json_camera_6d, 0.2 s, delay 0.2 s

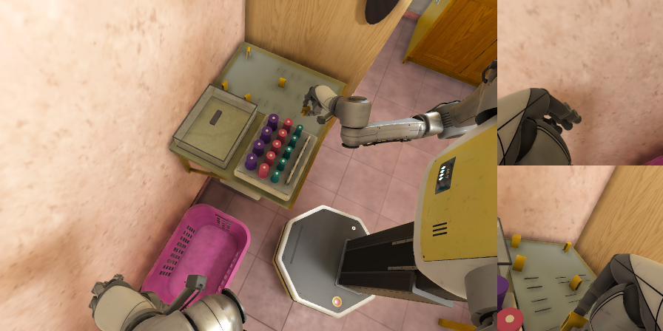R 208 -204 963, -24 24 94, -26 -95 18, 5, tips 16 34 135, 17 63 136, 7 49 68, -11 47 60. L -197 246 509, -3 37 93, 94 34 -11, 104, tips 9 10 133, 25 -112 135, 6 -113 135, -11 -113 131. Base. Camera 950, 3 -37 -93
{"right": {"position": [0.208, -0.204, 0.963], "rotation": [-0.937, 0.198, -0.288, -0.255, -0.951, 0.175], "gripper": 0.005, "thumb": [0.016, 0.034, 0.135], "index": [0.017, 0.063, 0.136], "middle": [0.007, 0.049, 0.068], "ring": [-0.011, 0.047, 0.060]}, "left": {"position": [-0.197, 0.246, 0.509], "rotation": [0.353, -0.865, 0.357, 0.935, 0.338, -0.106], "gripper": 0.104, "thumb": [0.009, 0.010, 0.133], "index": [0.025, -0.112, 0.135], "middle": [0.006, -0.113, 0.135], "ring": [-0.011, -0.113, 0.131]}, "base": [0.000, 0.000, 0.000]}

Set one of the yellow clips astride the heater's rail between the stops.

{"right": {"position": [0.211, -0.170, 0.925], "rotation": [-0.802, 0.451, -0.392, -0.534, -0.836, 0.130], "gripper": 0.000, "thumb": [0.017, 0.048, 0.130], "index": [0.019, 0.050, 0.131], "middle": [0.007, 0.049, 0.067], "ring": [-0.012, 0.047, 0.060]}, "left": {"position": [-0.197, 0.246, 0.509], "rotation": [0.353, -0.865, 0.358, 0.935, 0.339, -0.105], "gripper": 0.104, "thumb": [0.009, 0.010, 0.133], "index": [0.025, -0.112, 0.135], "middle": [0.006, -0.113, 0.135], "ring": [-0.011, -0.113, 0.131]}, "base": [0.000, 0.000, 0.000]}
